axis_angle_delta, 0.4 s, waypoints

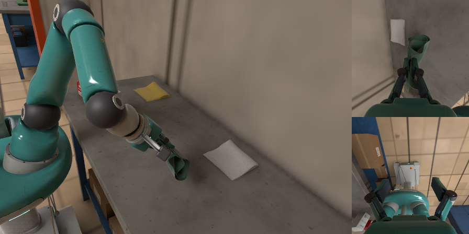R 555 -84 1114, 0 0 -100, 0 -100 0, 96. L 411 450 1053, -2 71 -70, 2 -70 -71, 5. Camera 781 163 1453, -65 54 -54, 57 81 11

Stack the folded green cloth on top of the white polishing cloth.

right position: 0.0 0.0 0.0
left position: 2.7 15.0 1.6; rotation: 0.91 0.01 0.41 1.2; gripper: 0.0
